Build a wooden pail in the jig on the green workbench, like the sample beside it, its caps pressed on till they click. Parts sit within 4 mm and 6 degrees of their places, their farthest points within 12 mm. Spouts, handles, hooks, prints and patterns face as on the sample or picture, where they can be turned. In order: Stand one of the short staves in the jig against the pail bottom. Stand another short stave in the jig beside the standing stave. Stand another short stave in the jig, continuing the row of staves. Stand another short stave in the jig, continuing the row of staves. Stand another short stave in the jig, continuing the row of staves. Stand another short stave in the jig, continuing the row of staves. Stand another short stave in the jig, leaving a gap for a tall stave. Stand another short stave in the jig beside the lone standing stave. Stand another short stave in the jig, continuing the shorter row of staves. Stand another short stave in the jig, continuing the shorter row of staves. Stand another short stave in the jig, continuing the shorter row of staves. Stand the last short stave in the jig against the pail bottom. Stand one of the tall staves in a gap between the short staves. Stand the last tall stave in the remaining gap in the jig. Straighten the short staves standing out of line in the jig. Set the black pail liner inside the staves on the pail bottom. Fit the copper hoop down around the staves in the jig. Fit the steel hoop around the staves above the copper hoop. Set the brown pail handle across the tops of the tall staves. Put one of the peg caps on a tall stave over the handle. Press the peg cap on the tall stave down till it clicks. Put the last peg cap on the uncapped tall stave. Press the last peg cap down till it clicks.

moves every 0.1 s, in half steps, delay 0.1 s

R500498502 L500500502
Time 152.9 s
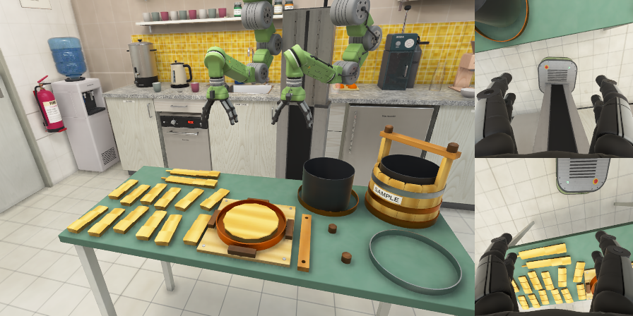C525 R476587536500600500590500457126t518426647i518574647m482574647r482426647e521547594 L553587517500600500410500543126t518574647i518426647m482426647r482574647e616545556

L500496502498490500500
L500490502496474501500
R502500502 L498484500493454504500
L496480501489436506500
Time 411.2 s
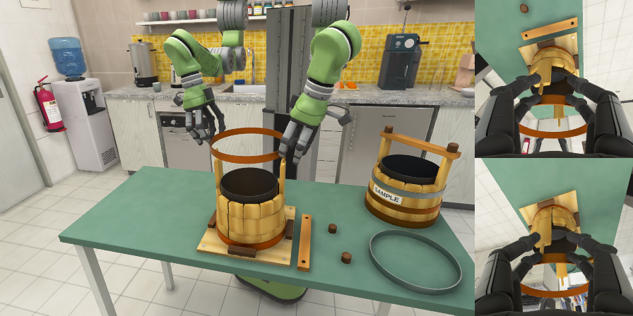C525 R477569434525596486550500587040t519472646i518528647m482528647r482472647e482524516 L533569402475596514450500413040t518528647i518472647m482471647r482528647e567524467

R510558498 L494560510r500492498
R508566498 L494570510m500504499
R508570498 L492574508501502504500
R508568498r500503499 L492574510m500504499
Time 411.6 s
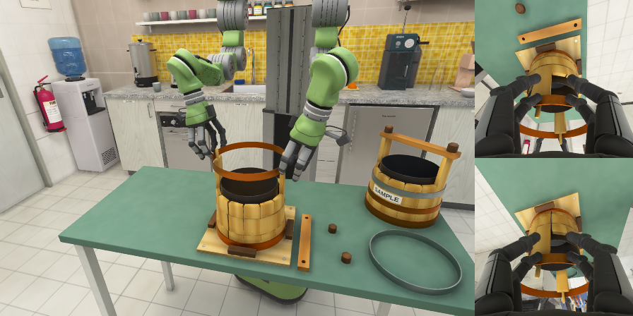C525 R478582434525596486550499587040t519472646i518528647m482528647r482472647e483530517 L533582402475596515450500413040t518528647i518472647m482472647r482528647e567531468

R508570498 L492570510
R508570498 L492570510
R508568498 L492572510
R508560498 L492566510
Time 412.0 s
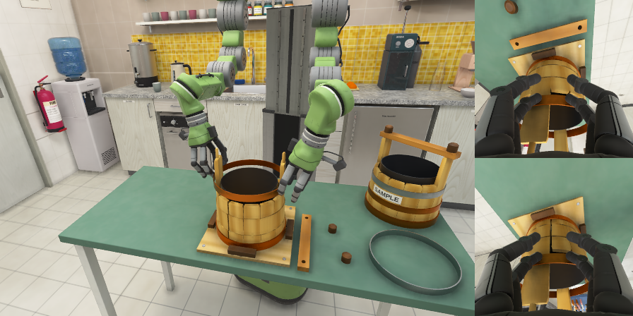C525 R478598435525596487550499587040t519472646i518528647m482528646r482471647e483536518 L533598402475596515450500413040t518528647i518472647m482471647r482528647e568538468

R507546496 L492550508m500505499
R507528496 L493530508r500492498
R507510496 L494514510
Rr500504499
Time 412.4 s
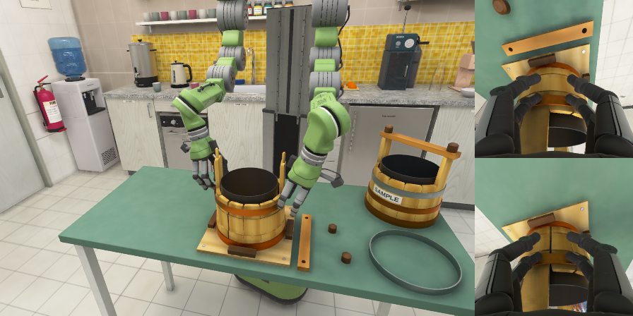C525 R478608435525596487550499586040t519472646i518528647m482528646r482471647e483540518 L533607402475596515450500413040t518528647i518472647m482471647r482528647e568542468

hold
hold
hold
R508498498496502501500 L494500510499502504500
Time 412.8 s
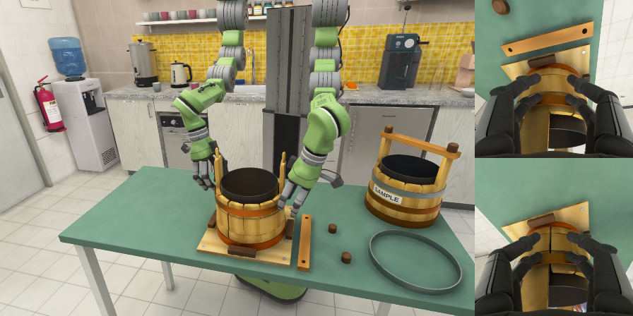C525 R478608435525596486550499586040t519472646i518528647m482528646r482471646e483540518 L533608402475596514450500413040t518528647i518472647m482471647r482528647e568542468

R508500500492502502500 L494502511497502505500
R510500500492500502500 L495504513497500505500m500506499
R508498498r500505500 L494502511497500505500
R508500498496502499500 L494502510
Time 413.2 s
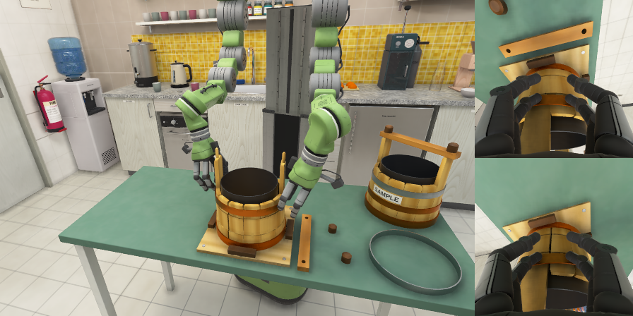C525 R478609435523596484550503587040t519472646i518528647m482528646r482471646e484542520 L533609402473596512450497413040t518528647i518472647m482471647r482528646e568544470

R505502497m500493499 L492504508
R505504495r500505499 L491506506
R505502493 L491506504
R505500493499500496500 L491506506502502500500
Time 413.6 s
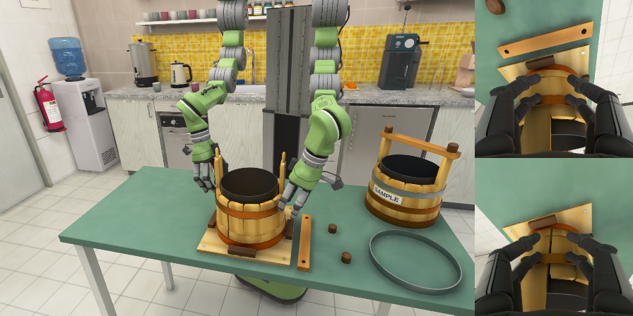C525 R478610435522596483550504586040t519472646i518528647m482528647r482472647e484543520 L533610402473595511450496413040t518528647i518472647m482472647r482527646e569544471

R505500495501500496500 L491504506504502499500
R505500495503502495500 L492502508506500499500
R507498496503502495500 L492502508506500499500
Lr500494499
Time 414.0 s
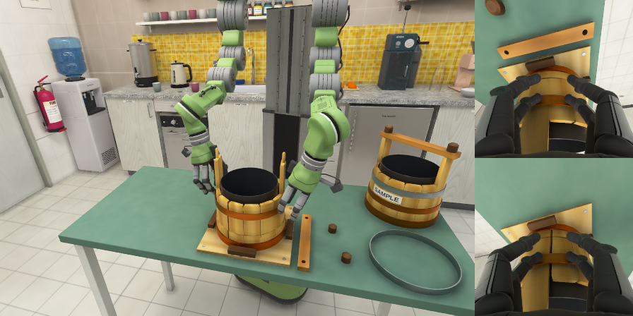C525 R478611434524596486550500586040t519472646i518528647m482528647r482472647e483542518 L533611402474596513450499413040t518528647i518472647m482472647r482527646e568544469

R507496496
hold
Lr500495500
L492498510
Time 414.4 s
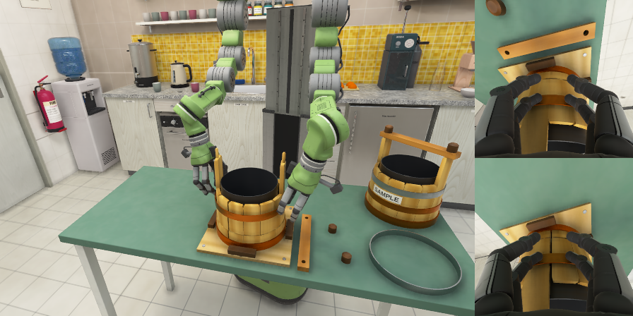C525 R478612434524596487550499586040t519472646i518528647m482528647r482472647e483541517 L533611402475596514450500413040t518528647i518472647m482472647r482527646e568544468

R508504498m500494498 L492508510
R508516498 L492518510
R509522496 L490522510r500495499
R511520495 L490522512502502502500
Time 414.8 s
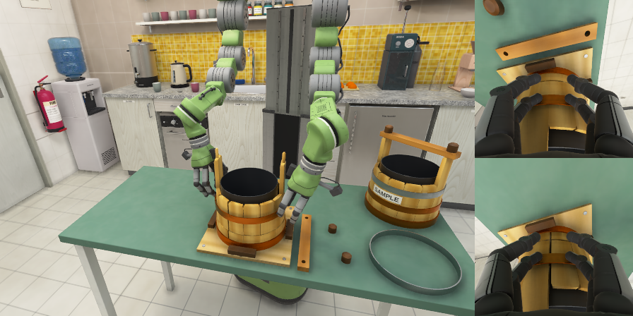C525 R478614435525596486551499586040t519472646i518528647m482527646r482472647e483542517 L533614402475596514450499413040t518528647i518472647m482473647r482527647e568544468

R511520495497500495500r500505498 L488518513502502500500
R511520495496500493500m500495499 L487516513502502498500r500495499
R511520494 L485516514
R511516494r500505499 L485518514502500500500m500504499
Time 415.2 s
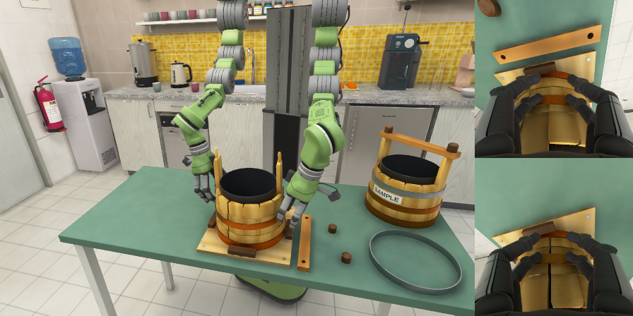C525 R478620435526596487551498586040t519472646i518528647m482527646r482471646e482543516 L533618402477596514450500414040t518528647i518472647m482473646r482528647e567545468

R511516495m500496500 L487522515
R513516495m500498501 L489524515m500502500
R513514493495498497500m500499501r500506500 L489522515m500502500
R513516495m500499501 L489522515502502500500r500496500
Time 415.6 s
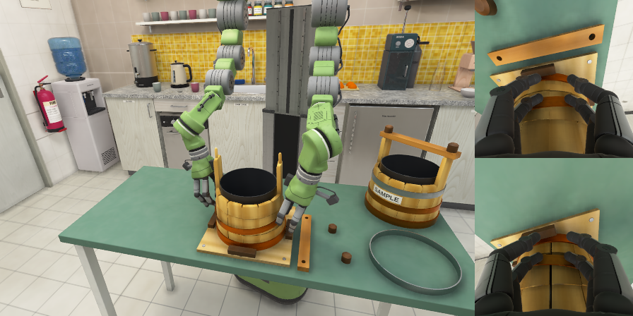C525 R478623434527595485551499586040t519472646i518528647m482525646r482473645e482543515 L532621402477596513451500413040t518528647i518472647m482474646r482526646e566546467

R514518497499498496500r500503501 L489520515m500501500r500497500
R511514495499498496500m500499501r500503501 L488516511
Rm500500501 L488514511m500499502r500498500
Rr500501501
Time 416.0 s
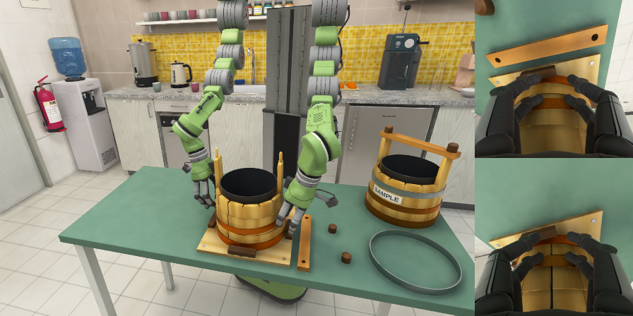C525 R478625434529594484551499586040t519472646i518528647m482527646r482475645e481543514 L532623402478597514450501413040t518528647i518472647m482475645r482526646e566546466

R516504499503500503500 L490508512503502503500m500499502r500499501
R516494499504500507500m500499501r500499502 L492506512504500507500m500498502
R512494499502500508500r500499502 L496506509502500508500r500500501
R508494500m500500501 L500506508501500504500m500497502
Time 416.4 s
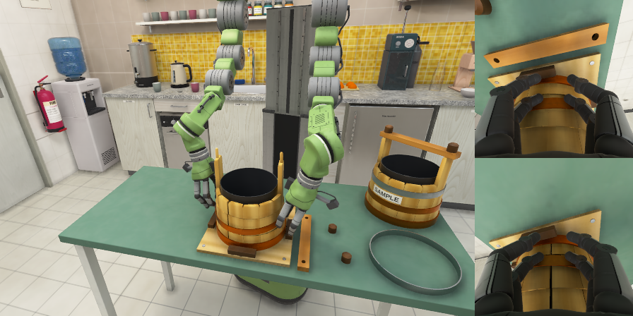C525 R478624434526596486551499586040t519472646i518528647m482526646r482474646e482543515 L532623402475596515450500413040t518528647i518472647m482474646r482526646e567546466

R499498506m500501501r500499501 L505504505m500497502r500501501
R492496510 L511500502m500497502
R490484510r500499500 L512484497r500501500
R493462508m500501500 L509462496m500500499
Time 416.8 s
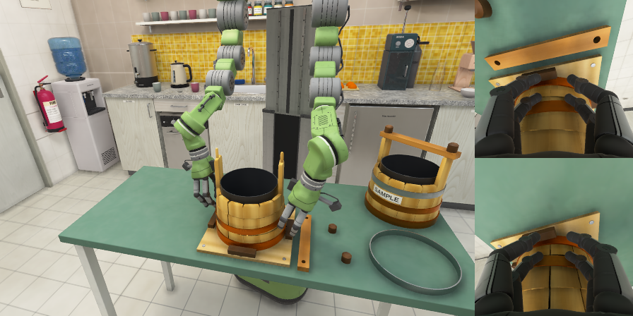C525 R477623435525596486551500586040t519472646i518528647m482527647r482473648e482544516 L534624402474595515450500414040t518528647i518472647m482471648r482527647e567546466

R497434507r500499499 L506432499
R497412505 L505412503m500501499
R497416505e498486500 L503416503r500501500e500468500
R499438504 L500436502
